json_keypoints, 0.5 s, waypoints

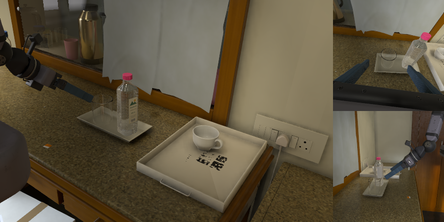R 516 260 155, 78 -8 -62, -10 -100 1, 128. Camera -61 -462 550, 75 48 -45, 56 -83 6
{"arm": {"points": [422.8, 270.0, 229.6, 523.5, 333.5, 154.2, 509.1, 186.6, 155.8]}}

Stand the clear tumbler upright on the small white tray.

{"done": true}
